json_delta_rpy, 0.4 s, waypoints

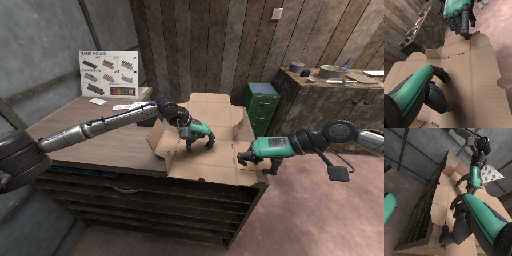R 425 -151 42, 5 13 -99, 23 96 14, 28, tips 17 17 107, 16 77 108, 6 43 74, -10 40 66, -21 40 59. L 510 22 30, 0 3 -100, -46 89 3, 56, tips 15 -11 124, 24 -82 125, 6 -83 125, -10 -40 66, -21 -39 60. Base. Head 6 32. Camera 143 9 423, 77 8 -63, 10 -100 -1

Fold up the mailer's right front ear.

{"right": {"position": {"x": -0.5, "y": -1.3, "z": -24.2}, "rotation": {"roll": -0.1, "pitch": 0.5, "yaw": 0.0}, "grip": 0.29, "thumb": {"thumb_x": -0.1, "thumb_y": -0.4, "thumb_z": -0.2}, "index": {"index_x": -0.3, "index_y": 0.5, "index_z": 0.1}, "middle": {"middle_x": 0.0, "middle_y": 0.0, "middle_z": 0.1}, "ring": {"ring_x": -0.1, "ring_y": -0.1, "ring_z": 0.0}, "little": {"little_x": 0.3, "little_y": 0.0, "little_z": 0.1}}, "left": {"position": {"x": -2.2, "y": 4.0, "z": -19.3}, "rotation": {"roll": 2.6, "pitch": 1.9, "yaw": -0.2}, "grip": 0.61, "thumb": {"thumb_x": 0.1, "thumb_y": -0.5, "thumb_z": 0.0}, "index": {"index_x": 0.0, "index_y": 3.0, "index_z": 0.1}, "middle": {"middle_x": 0.1, "middle_y": -8.2, "middle_z": 2.2}, "ring": {"ring_x": -0.1, "ring_y": 0.4, "ring_z": -0.5}, "little": {"little_x": 0.2, "little_y": 0.0, "little_z": 0.2}}, "head": {"pan": -0.1, "tilt": 0.0}}
